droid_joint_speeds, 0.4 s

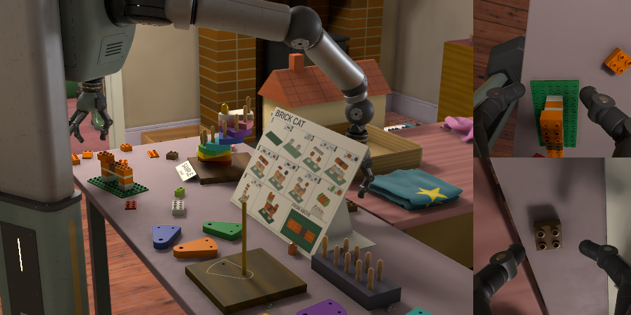R joints 76 56 -121 54 -51 20 -43, 486 -577 50, -5 5 -100, -76 65 7, 53, tips 0 -36 145, 23 102 129, 0 35 146, -23 102 129. L joints 86 48 -119 120 -66 -15 -46, 369 240 125, -7 3 -100, 90 -42 -8, 54, tips 0 37 145, 23 -100 132, 0 -34 146, -23 -101 130. Torso joints 862. Base. Camera -1201 -1186 757, 82 47 -32, 50 -87 -1

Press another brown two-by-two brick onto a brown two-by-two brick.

[0.00, 0.00, 0.00, -0.01, 0.00, 0.00, 0.00, 0.57, 0.000, 0.000, 0.000, 0.000, 0.000, 0.000, 0.000, 0.000, 0.000, 0.000, 0.000, 0.000, -0.03, 0.35, -0.08, -0.44, 0.21, 0.13, -1.02, 0.57, 0.000, 0.000, 0.000, 0.000, 0.000, 0.000, 0.000, 0.000, 0.000, 0.000, 0.000, 0.000, 0.000, 0.000, 0.000, 0.000]
